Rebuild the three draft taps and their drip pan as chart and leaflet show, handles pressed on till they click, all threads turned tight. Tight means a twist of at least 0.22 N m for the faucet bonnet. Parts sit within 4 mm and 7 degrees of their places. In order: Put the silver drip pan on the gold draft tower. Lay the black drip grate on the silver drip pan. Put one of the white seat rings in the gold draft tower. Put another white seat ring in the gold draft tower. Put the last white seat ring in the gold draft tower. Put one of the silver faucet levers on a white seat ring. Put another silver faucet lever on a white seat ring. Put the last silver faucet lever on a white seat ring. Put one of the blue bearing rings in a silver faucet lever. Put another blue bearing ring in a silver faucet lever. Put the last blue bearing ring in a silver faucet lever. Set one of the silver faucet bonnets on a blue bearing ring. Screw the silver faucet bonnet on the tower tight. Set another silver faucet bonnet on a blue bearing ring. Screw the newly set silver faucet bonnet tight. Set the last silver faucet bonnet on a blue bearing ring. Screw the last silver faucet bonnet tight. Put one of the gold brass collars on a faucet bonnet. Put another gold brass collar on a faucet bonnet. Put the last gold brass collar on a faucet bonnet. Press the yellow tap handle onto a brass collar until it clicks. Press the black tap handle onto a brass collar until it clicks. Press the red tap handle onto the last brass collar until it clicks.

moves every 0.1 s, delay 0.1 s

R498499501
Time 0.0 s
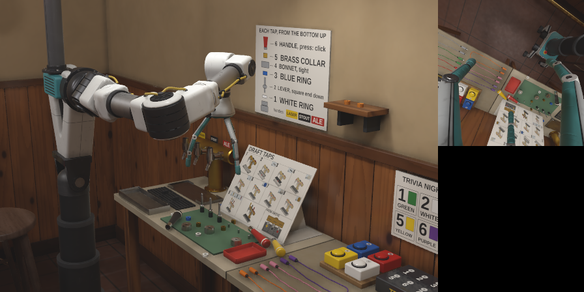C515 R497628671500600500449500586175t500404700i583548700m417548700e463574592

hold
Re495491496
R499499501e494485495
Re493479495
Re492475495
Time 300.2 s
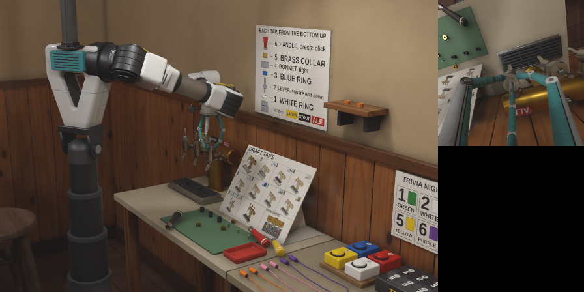C515 R488666860500600500534500594030t500479698i522507699m485514699e503599769

R498498500i454488480m531466481
R498498500500505499500i453489480m530464481
Ri453490480m529463481
hold
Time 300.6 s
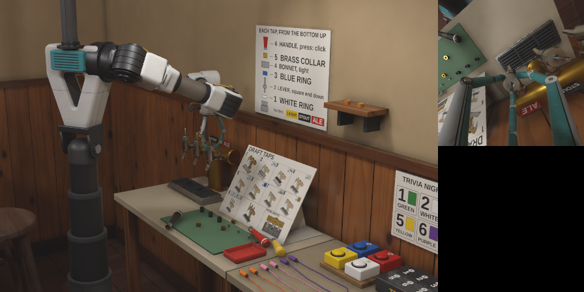C515 R488666860500600499552501586030t500479698i522506699m485515699e502600770

R499498500500503500500i452491479m529462480
R499498500500509500500
R499498499500515500500i452492479m529461479
R499498499500514500500
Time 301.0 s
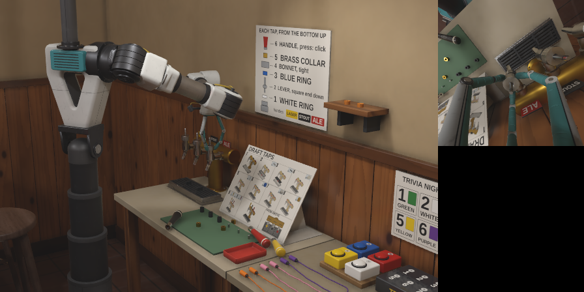C515 R488666860500600499556501583030t500479699i521507699m484514699e502600770

Rt501532488i451493479m529460479
hold
Rt501531488i450494479
hold
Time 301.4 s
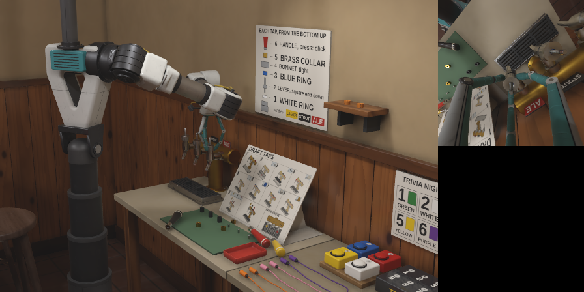C515 R488666860500600500563501578030t500479699i520509699m482510699e501601770

hold
Rt501516495i476492492m518484492
Rt500501500i501498500m501500500
Rt500499500i502499500m500501500
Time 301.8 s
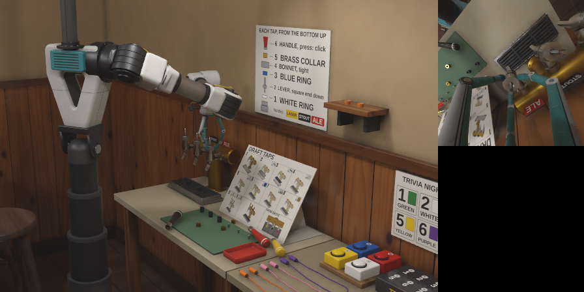C515 R488666860500600500563501578031t500478699i520510699m481511699e501601770

Rt500499500i501500500m498500500
R498499500t500499500i500501500m498500500
Rt500498500i501501500m497500500
Rt500492500i505505500m493504500
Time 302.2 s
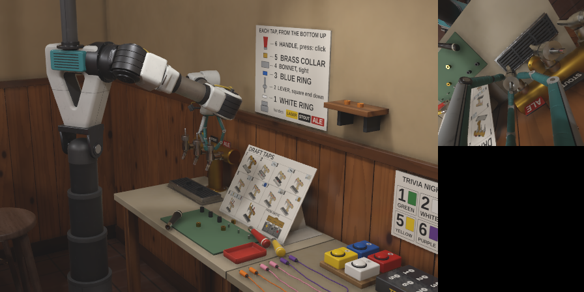C515 R488666860500600500564501577036t500476699i523510699m480512699e502601770

Rt500492500
Rt500495500i503504500
hold
R498489499
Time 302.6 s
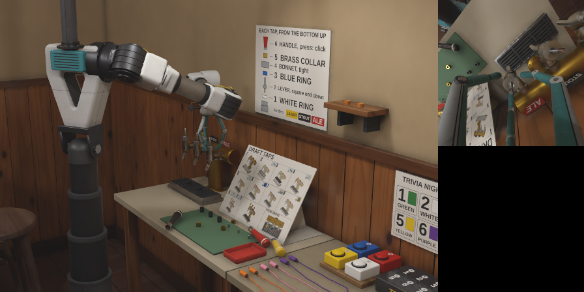C515 R488666860500600499564501577050t500468699i528515700m473516700e501601770

R499472499
R497458497
R493455491e510481497
R484468479t500505501i495498500m504497500e513484488
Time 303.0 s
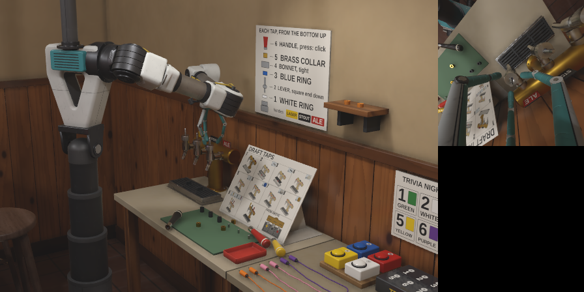C515 R488657860500600500564500577050t500468699i528515700m473516700e502599770

R476488465t500510501i491496500e514493475
R470507454t500505500i495498500m504497500
R469519448t500505500i496498500m505498500
R473525447i498499500m505498500
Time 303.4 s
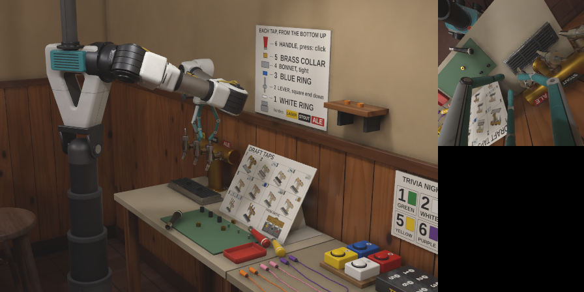C515 R480653848500600500564500577037t500476700i521512700m477513699e507596763

R478530446t500504499i496497499m504498499
R486534447t500512496i485491495m513492495
R492537447t500501500i500499500m501500500
R497539448t500497501i503502501
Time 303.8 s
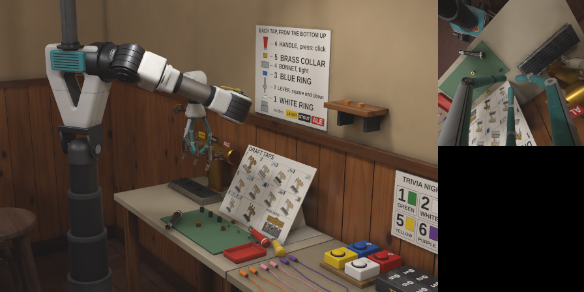C515 R474664830500600500564500577016t500485697i512507697m487508697e509600748

R500540449
R502540449i503502501m497501501
R502540450
R502541449
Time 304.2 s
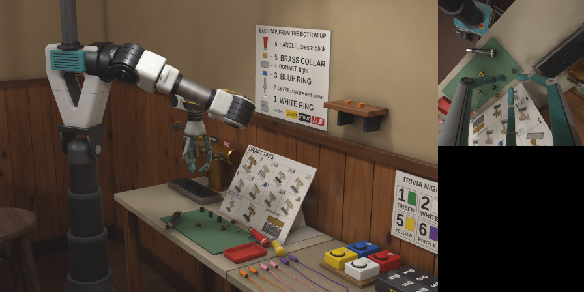C515 R474678812500600500564500577029t500479699i518511699m482511699e511600731

R502541450
R502541450
R502541449
R502541449
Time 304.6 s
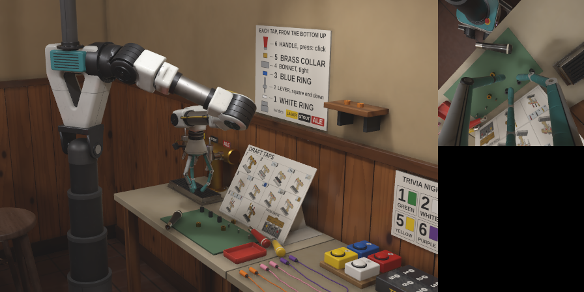C515 R475693795500600499564501577030t500479699i519511699m481510699e510598716

R502541449
R502533458
R501519474
hold
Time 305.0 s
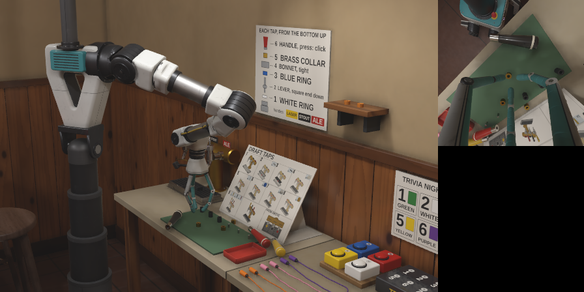C515 R476706779500600499564501577030t500479699i519511699m481510699e509594705

R499501498
hold
hold
R499516500e499505504
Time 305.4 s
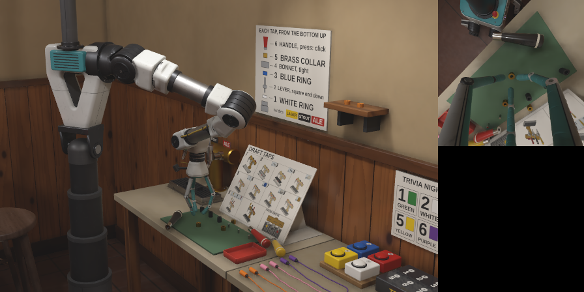C515 R476707778500600499564501577030t500479699i519511699m481510699e509593704

R500531501
R501536501
R500528501
R499515500
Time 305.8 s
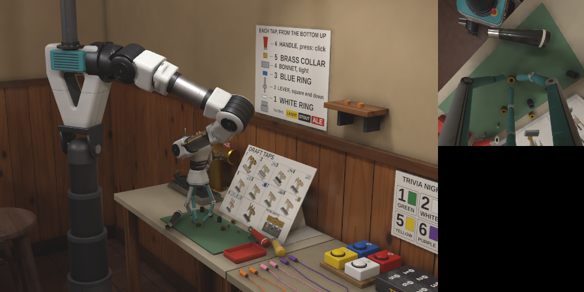C515 R477717778499600499564501577030t500479699i519511699m481510699e508597706

hold
hold
R499500499t500502500i498499500m502499500
Rt500504500i496498500m504498500
Rt500504500m504498500
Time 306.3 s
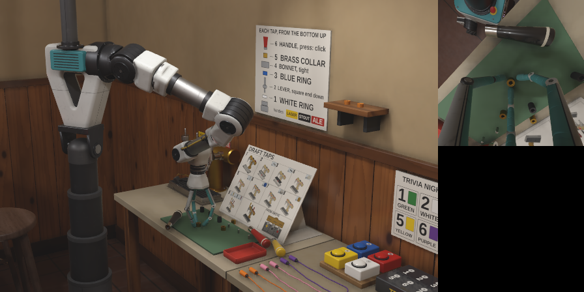C515 R477719778500600499564501577029t500479699i518511699m482510699e507600707

Rt500504500i496498500m504498500
Rt500504500i496498500m504498500
Rt500504500i496498500m504498500
Rt500504500i496497500m504498500
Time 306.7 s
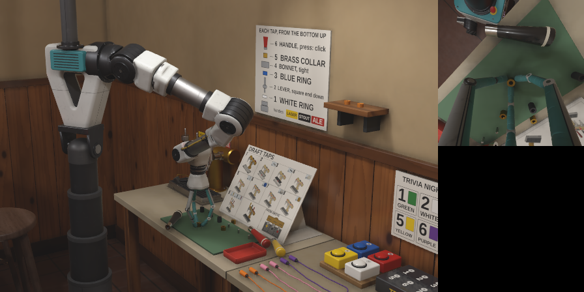C515 R477720778500600499564501577018t500484699i513508699m487508699e507600707

Rt500501500i499499500m501499500
Rt500503499i494497498m506497498
hold
Rt500505499i493497498m507496498
Ri494497498
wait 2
R498481506
R497463514500498500500
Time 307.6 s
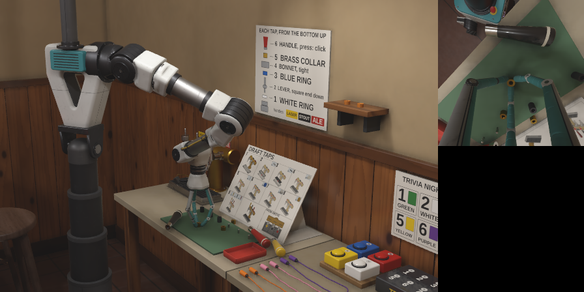C515 R477720778500600499564501577014t500487700i512507700m488507700e507600707

R495454530500495500500
R493456543500492500500
R490459552500491500500
R491460556500490500500
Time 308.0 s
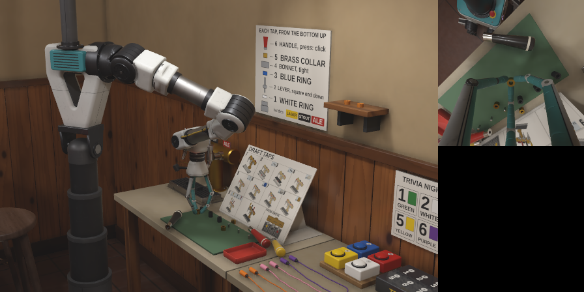C515 R476707786499600500560500580014t500487700i512507700m488507700e509598710

R491461556500490500500
R491461556500490499500e501509546
R491461556500490499500
R490461557500490500500
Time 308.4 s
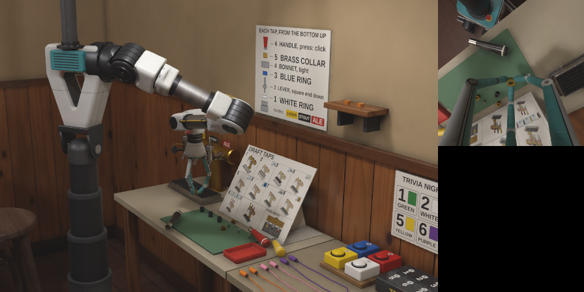C515 R473694806500600500550500586014t500487700i512507700m488507700e509603724

R491461556500490500500
R491461556500490500500
R491461556500491500500
R490461557500491500500
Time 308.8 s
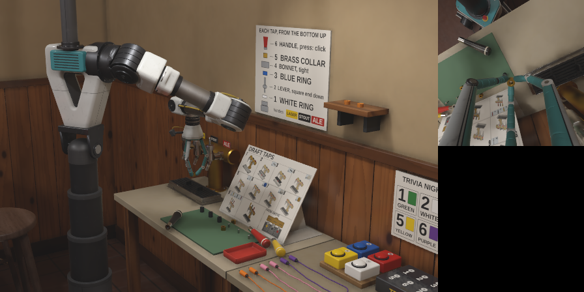C515 R471681825500600500540500592014t500487700i512507700m488507700e508605742

R490461557500490500500
R491460557500490499500
R491461556500490499500i493498498m506496497
R490461556501490500500
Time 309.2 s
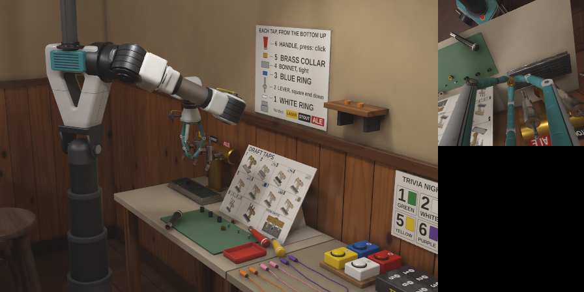C515 R468668845500600499529501596014t500487700i512507700m488507700e504603762

R490463557501490500500e482479552
R490466558501490500500
R490471561501490499500
R490477563501490499500
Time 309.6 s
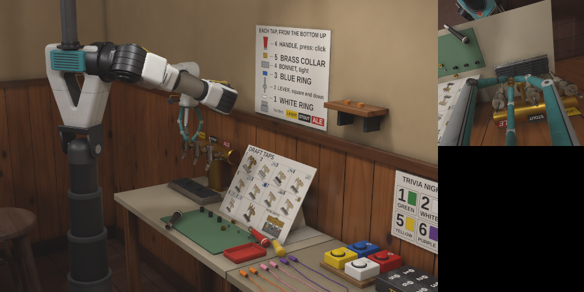C515 R465656865500600499517501598014t500487700i511507700m488507700e497597781

R490484565501490499500
R489490566501490500500
R489495566501490500500
R489497563501491499500
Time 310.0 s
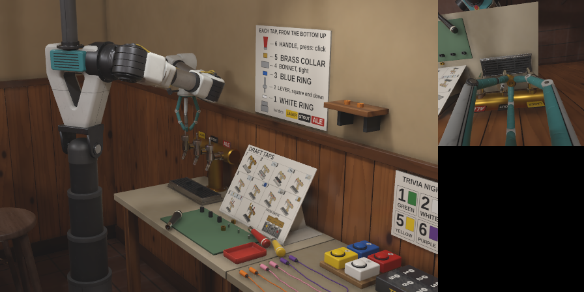C515 R462650888499600499505501600014t500487700i511508700m488507700e485589800

R492498544501494499500i495497498m507497498
hold
R499499505502499499500
hold
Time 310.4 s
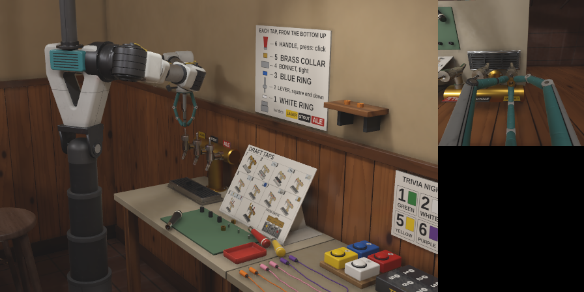C515 R459649905499600499497501600014t500487700i511507700m488507700e469583813

hold
hold
R498509500
R497518499
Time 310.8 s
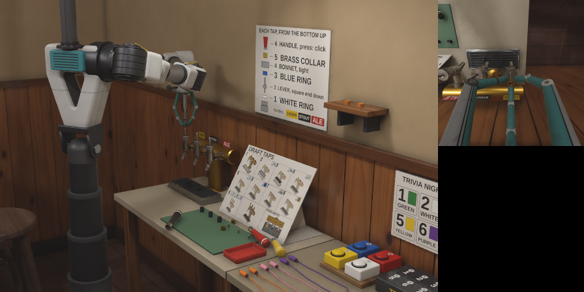C515 R460649905500600500497500600014t500487700i511507700m488507700e470583813

R497523499
R498521499
R499516499
R499512499
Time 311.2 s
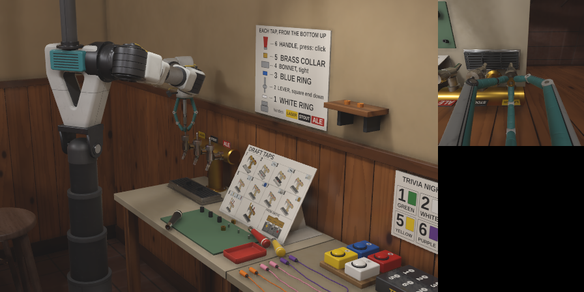C515 R460656905500600500497500600014t500487700i512507700m488507700e468586813

R498507499
hold
hold
hold
